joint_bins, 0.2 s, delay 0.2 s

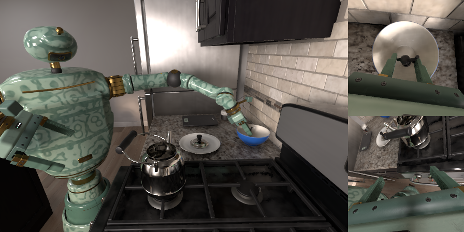R joints 72 49 -43 123 -108 87 -10, 433 -97 1136, 17 73 -66, 82 -47 -31, 110. L joints 108 59 -120 59 -113 54 29, 624 615 980, 47 33 -82, 57 -82 -1, 42. Torso joints 322. Camera 919 -151 1362, -68 64 -36, 70 72 -5

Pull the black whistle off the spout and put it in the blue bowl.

128 128 128 128 128 128 128 255 117 121 133 113 137 121 122 75 128
